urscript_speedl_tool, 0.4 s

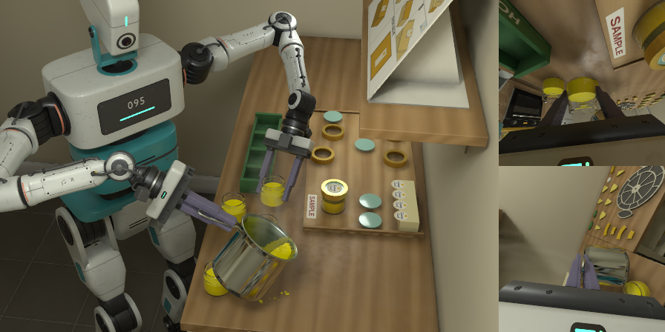R -55 1009 1100, 86 47 -17, -50 85 -15, 6. L 50 1208 1433, -32 70 -64, 89 0 -45, 65. Base. Camera 1290, -1 61 79, 100 1 0

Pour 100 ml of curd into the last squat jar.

speedl(in_tool([-0.077, 0.029, 0.033, 0.28, 0.43, 0.30]), a=5) # right
rq_move(255) # right
speedl(in_tool([0.097, -0.012, 0.064, 0.04, 0.02, 0.02]), a=5) # left
rq_move(145) # left
set_base([0.000, 0.000, 0.000])
